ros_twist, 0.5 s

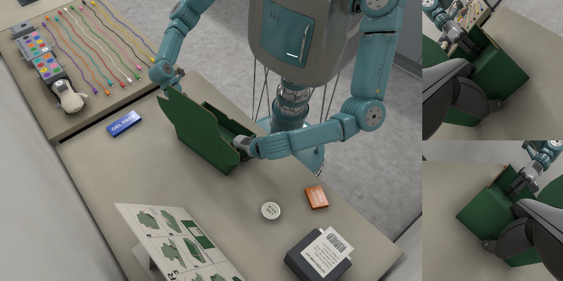R 492 -100 815, 6 10 -99, -5 99 9, 5, tips 16 39 123, 21 59 124, 4 60 124. L 480 129 817, 7 -8 -99, -5 100 -9, 5, tips 16 -39 123, 21 -58 124, 5 -59 124. Base. Camera 897 505 1700, -36 -46 -81, -71 70 -8

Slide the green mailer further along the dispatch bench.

right_twist: {linear: {x: 0.000, y: 0.000, z: 0.000}, angular: {x: 0.00, y: 0.00, z: 0.00}}
right_gripper: {position: 0.000}
right_thumb: {thumb_x: 0.000, thumb_y: 0.000, thumb_z: 0.000}
right_index: {index_x: 0.000, index_y: 0.000, index_z: 0.000}
right_middle: {middle_x: 0.000, middle_y: 0.000, middle_z: 0.000}
left_twist: {linear: {x: 0.000, y: 0.000, z: 0.000}, angular: {x: 0.00, y: 0.00, z: 0.00}}
left_gripper: {position: 0.000}
left_thumb: {thumb_x: 0.000, thumb_y: 0.000, thumb_z: 0.000}
left_index: {index_x: 0.000, index_y: 0.000, index_z: 0.000}
left_middle: {middle_x: 0.000, middle_y: 0.000, middle_z: 0.000}
cmd_vel: {linear: {x: 0.148, y: -0.055}, angular: {z: 0.168}}
